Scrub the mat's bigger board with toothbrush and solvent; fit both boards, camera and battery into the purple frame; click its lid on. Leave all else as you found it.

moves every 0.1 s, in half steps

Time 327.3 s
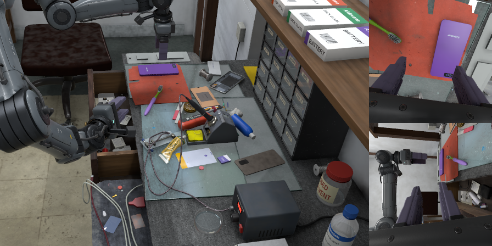C537 R469696521530512595521596481031e437628407 L494703615500600500480500598080e410658591

hold
hold
hold
hold
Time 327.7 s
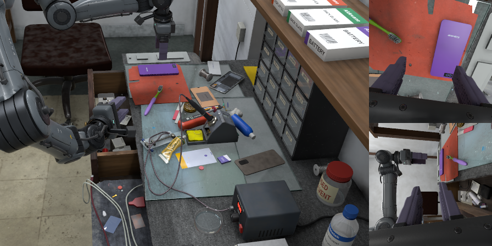C537 R469696521530512595521596481031e437628407 L494703615500600500480500598080e410658591

hold
hold
hold
hold
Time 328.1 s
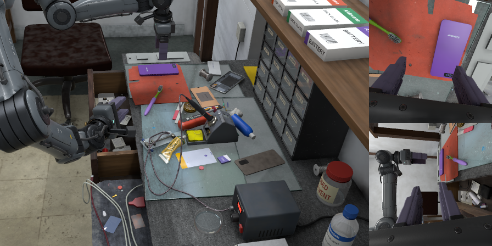C537 R469696521530512595521596481031e437628407 L494703615500600500480500598080e410658591

done
